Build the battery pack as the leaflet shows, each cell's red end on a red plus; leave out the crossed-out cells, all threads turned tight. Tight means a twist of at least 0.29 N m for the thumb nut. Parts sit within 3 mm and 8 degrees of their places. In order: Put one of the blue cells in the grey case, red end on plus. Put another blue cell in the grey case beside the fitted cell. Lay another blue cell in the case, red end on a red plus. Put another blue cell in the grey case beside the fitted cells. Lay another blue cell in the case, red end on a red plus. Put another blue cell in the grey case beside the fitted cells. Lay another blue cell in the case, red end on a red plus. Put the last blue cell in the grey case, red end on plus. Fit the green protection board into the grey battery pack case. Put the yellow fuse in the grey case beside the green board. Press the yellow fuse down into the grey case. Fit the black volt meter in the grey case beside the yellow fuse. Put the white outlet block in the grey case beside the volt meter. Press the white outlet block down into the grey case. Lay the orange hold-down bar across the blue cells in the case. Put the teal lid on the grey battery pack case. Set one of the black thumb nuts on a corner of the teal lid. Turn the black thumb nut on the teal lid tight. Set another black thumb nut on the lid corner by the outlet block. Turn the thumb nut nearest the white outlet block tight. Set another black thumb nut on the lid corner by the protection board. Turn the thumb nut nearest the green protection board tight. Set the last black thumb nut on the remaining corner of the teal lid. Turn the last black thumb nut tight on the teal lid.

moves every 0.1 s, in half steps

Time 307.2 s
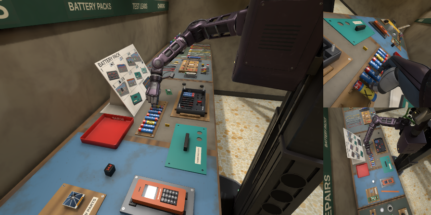C532 R494603421500600500475500403011t513523604i512556605m505536563r492534555l482533550e549524465

R501504498
R502512496
R502518496e496512494
R501522498e496512494
R501522498e496512494
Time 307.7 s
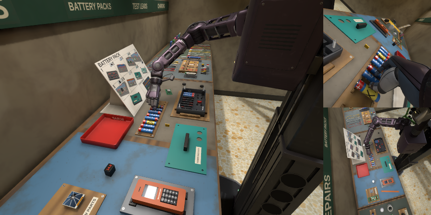C532 R495607421500600500475500403010t513523604i513555605m505536563r492534555l482533550e548526464

R501518498
R499510497
Ri500502501
Rt500498501i500503501
hold
Rt499497501i499504501
Rt500505499i500496499m500501499
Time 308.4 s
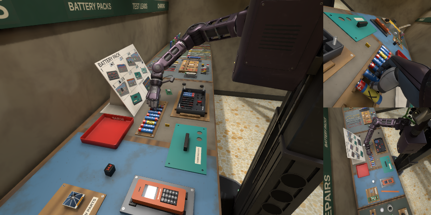C532 R494609421500600500475500403008t513524605i513553605m505536563r492534555l482533550e548528464

Rt501512496i502489496m500500498r500500498l500500498
Rt502518494i503484494m500500497
Rr500500497l501500498
R503484499m500500497l501501498
R506454501r500500498
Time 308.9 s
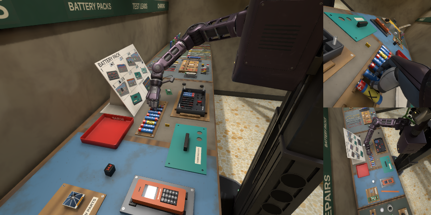C532 R495608420500600500475500403005t513526604i514551605m505536559r492534552l482533547e548527464

R527438514502500501500m500500497r500500498l500500498
R563448537503500499500e557446545
R592468554504500500500m500500497r500500498l500500498e578454550
R604486562504500500500
R608496563503500497500m500500498r500501498l500501498
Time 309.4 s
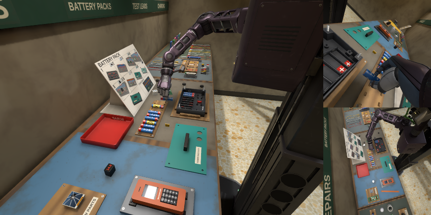C532 R511598431500600503475502403005t513526604i514552605m505536555r492534550l482534545e564516475

R609500566503500497500
R604502562503500497500m500501498r500501498
R596504556505500498500
R576512545
R553526532503498497500
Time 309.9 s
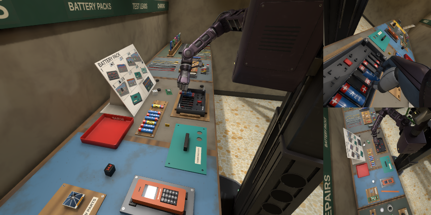C532 R536599446501600506475506403005t513526604i514552605m505537553r492535547l482535543e590515480

R529528517
R513516506
hold
hold
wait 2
R498498499
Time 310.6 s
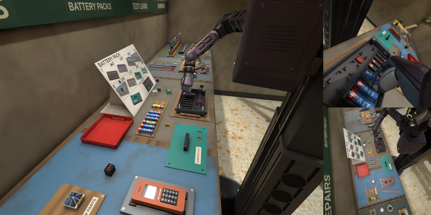C532 R540603449502600507476507403005t513526604i514552605m505537553r492535547l482535543e593516480

R496498498
hold
Rt503516495r500501499
hold
hold
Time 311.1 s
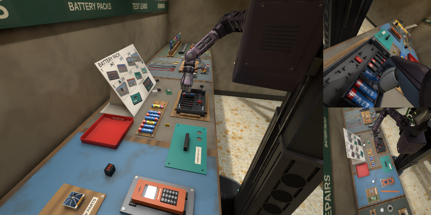C532 R540603449502600507476507403005t514527604i514552605m505537553r492535547l482535543e592516480

R499504497501504498500
R499510497499506497500
R499512497
R499512497
R501508498
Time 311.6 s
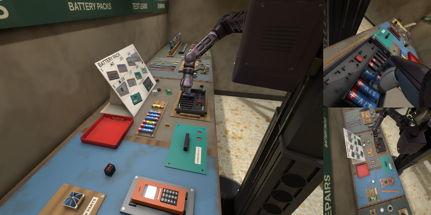C532 R540605449503600506473507404005t514527604i514552605m505537553r492536547l482535543e591518479

R501506498
hold
hold
Rt502512496i501489496
R501498498t500504499i500496499
R501492498t500499500i500501500
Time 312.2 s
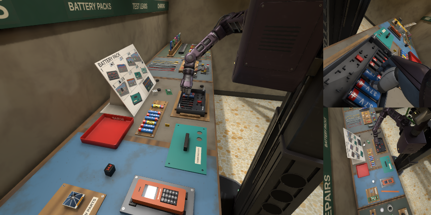C532 R540606449503600506473507404006t514526604i514553605m505537553r492536547l482535543e591518479

R499486497t500498500i500502500
R499480497
R499478497
R501484498t500498500m500499503r500499502l500499502
Rt499498500i499501500m500500505r500499505l500499503
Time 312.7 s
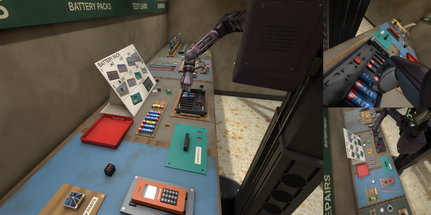C532 R540602449503600506473507404009t514524604i514554605m505537554r492535548l482534544e593516480

Rm500500505r500499504
R499500497i499501500m500500504l501498503
Rt499505500i499498500m500500505r500499505l501499504
R500500500494498504500
R500498500489496506500i500497500m500500503
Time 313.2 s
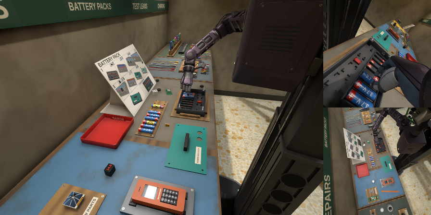C532 R540602449501600503474503403006t512527604i513554605m505537562r492533555l482533550e593516479

R500498500491496505500t500504500i500497500
Rt500504500i500497500
R499502497i500497500
R499506497t500502500i500496500
R501514498
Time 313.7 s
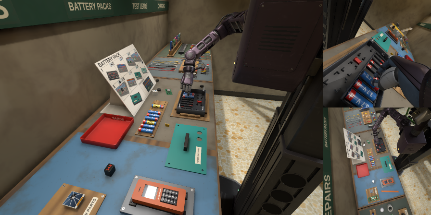C532 R540602449500600501475501403000t513531604i513549605m505536562r492533556l482533550e594518479

R501520498t501506498i501495498m500500499r500500499
R501524498t500501500i500498500m500501500r499500500
R499524497t501506498i501495498m500500499r500500499
R501522498m500500498r500501498l500500499
Rl500500498
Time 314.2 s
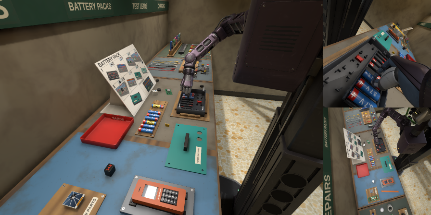C532 R540606449500600501475500403000t513532604i514547604m505537561r492534554l482533549e592520479

Rm500500498
hold
R499508497498500499500t500505499i500496499
R496486498496500500500t500501500i500499500
R487464494493500501500t500499500i500501500m500500501e504484502
R456456481488500503500t500495500i500505500l500500501
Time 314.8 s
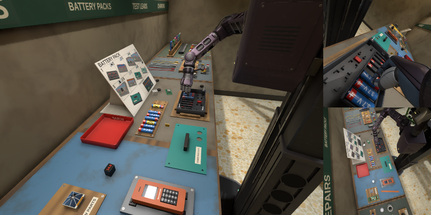C532 R539603449499600498475498403000t513533604i514546604m505537560r492534553l482533548e593518479

R425464467483500503500t500490501i499509501m500500502r500500501
R404482460478500505500t500491501i499509501l500500501
R396494458475500506500r500500501l500500501
R396500458477500507500t500497500m500500501r500500501
R400500460480500506500
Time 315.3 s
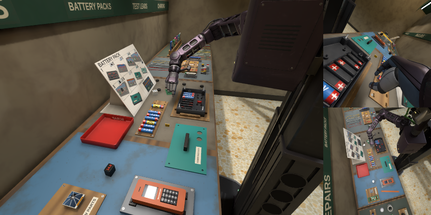C532 R515598439495598479476478405011t513523605i513556605m505537562r492534554l482533549e575525476

R410502462480500506500t500499500i500501500e434554466
R423508466482500505500e446562463
R445522476487502505500e463560464
R465530485492502503500e477550468
R486522492495500502500
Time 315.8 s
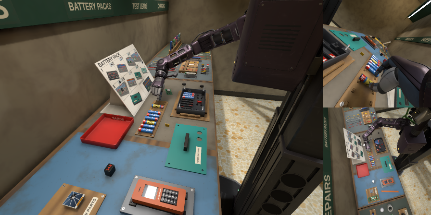C532 R498601432492594466477465409013t513522605i513557605m505537562r492534555l482533550e562539467

hold
R501500498
hold
R499502497
R498510495
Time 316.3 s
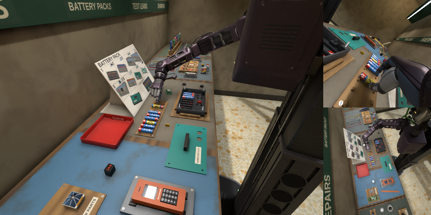C532 R497603431491593464477463410013t513522605i513557605m505537562r492534555l482533550e561540466

R498518490
R499522488
R499522488
R500518491
R499512493
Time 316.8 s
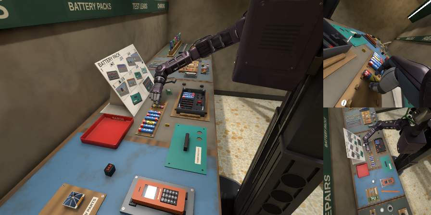C532 R496608429491593464477463410012t513522604i513557605m505537562r492534555l482533550e560544464

hold
hold
R502504496
Rt499498500
Rt500503500i500496500
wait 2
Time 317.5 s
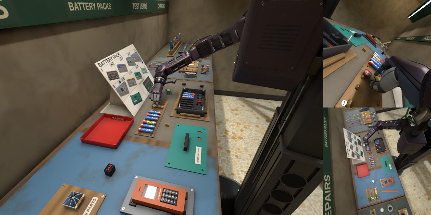C532 R496609429491593464477463410008t513525604i513554605m505537562r492534555l482533550e560544463

Rt500503500i500496500
R502502496t500498500i500499500
Rt500503499i500496499
Rt500508498i501491497m500500497r500500498l501501498
Rt501512497i502488496
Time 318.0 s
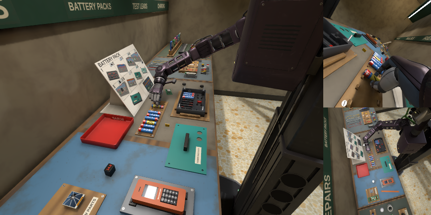C532 R496609429491593464477463410005t513527604i513552605m505537561r492534554l482533549e560544463

R501500498503500499500t501509497i502491497r500500498
R500498496507500499500t501508498i501492498m500500497r500500498l500500498
R501496494514500498500r500500498
R499496493525500494500m500500497r500500498l500500498
R500494491535500491500
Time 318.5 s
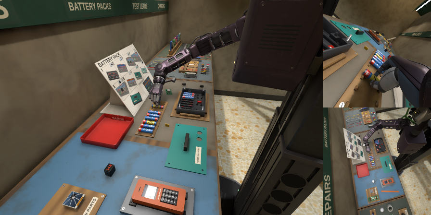C532 R496608428494597477476476406004t513527604i513552605m505537557r492534551l482533546e559541465

R498496490537500490500t501508498i502490497m500500498r500500498l500501498e477450512
R498496490537500490500
R498498490539500491500
R499498488539500491500t501509497i501491497m500500499r499501499
R500498491539500491500
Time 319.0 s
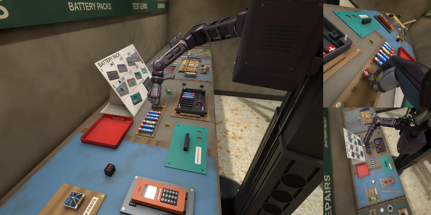C532 R496608428502600508476508403004t513527604i514551605m506537555r492535549l482534544e551528466

R498500490537500490500
R498502490535500489500e446456469
R500502491532500492500
R501502494519500496500
R502502496
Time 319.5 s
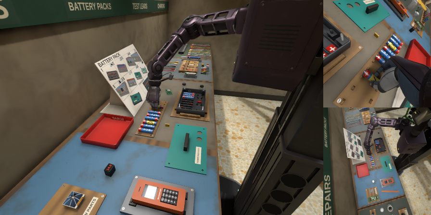C532 R496609427509593536477537410005t513527604i513551605m506537555r491535549l482534544e540519460

hold
R501502498
hold
hold
Rt501505499i501496499
Rt500501500i500501500
